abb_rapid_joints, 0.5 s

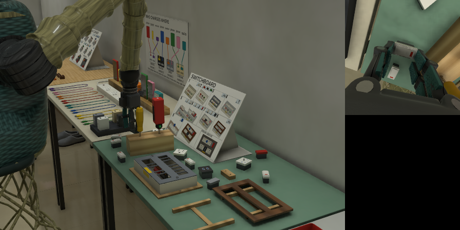R joints 120 -12 31 99 -46 -29 71, 652 140 86, 1 1 -100, -5 -100 -1, 44. Torso joints 831. Base. Camera -431 -1473 789, 60 73 -32, 77 -64 -2
MoveAbsJ [119.7,-12.1,30.8,99.1,-45.8,-29.3,70.6], vmax, fine, tool0;
g_MoveTo 43.7;
Set_torso [831.1];
Set_base [0.0,0.0,0.0];

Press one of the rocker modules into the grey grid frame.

MoveAbsJ [129.1,-2.4,40.1,118.5,-61.5,-32.9,40.8], vmax, fine, tool0;
g_MoveTo 33.7;
Set_base [0.1,0.0,0.0];
